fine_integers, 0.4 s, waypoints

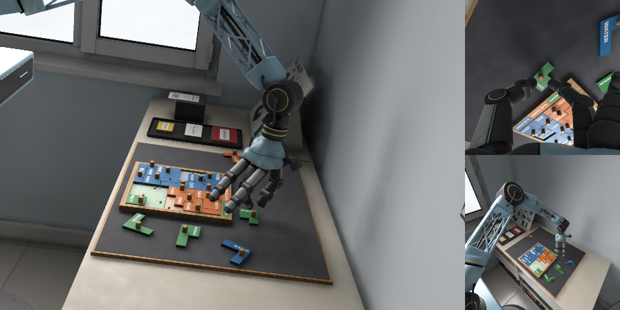R 803 25 67, -6 -5 -100, -77 -64 8, 20, tips 0 -23 176, 30 125 157, 0 21 178, -30 125 157. Base. Camera 622 -1199 706, 8 92 -39, 99 -2 15
80347,2466,6724,27810,-13010,-595,2029,0,-2305,17627,3034,12487,15674,0,2053,17773,-3035,12454,15686,0,0,0

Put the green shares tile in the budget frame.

80432,2533,4762,27832,-13010,-543,2064,0,-2164,17576,3034,12479,15737,0,2065,17768,-3034,12419,15732,12,0,1
